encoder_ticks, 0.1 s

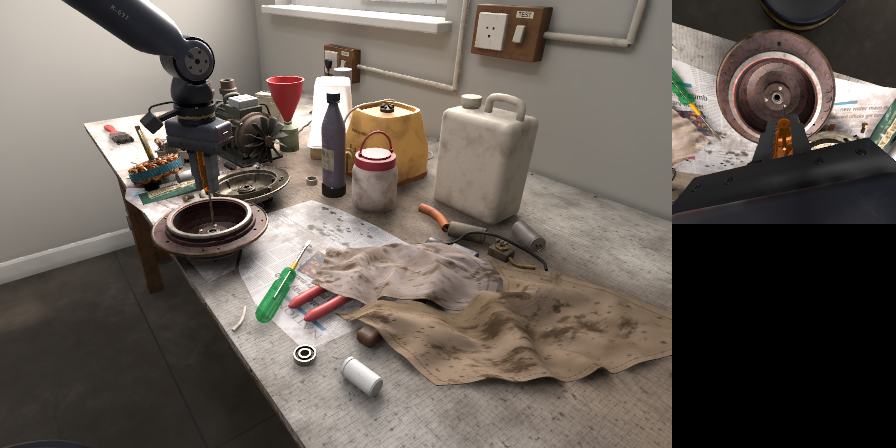R joints -5 57 74 0 50 -27, 582 47 124, 0 0 -100, -53 85 0, 19. Torso joints 570. Base. Camera 348 -702 461, 50 71 -49, 82 -58 0
1990,2695,2887,2049,2612,1740,19,570,0,0,2048

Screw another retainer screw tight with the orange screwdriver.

1992,2694,2887,2051,2609,1398,0,570,0,0,2048
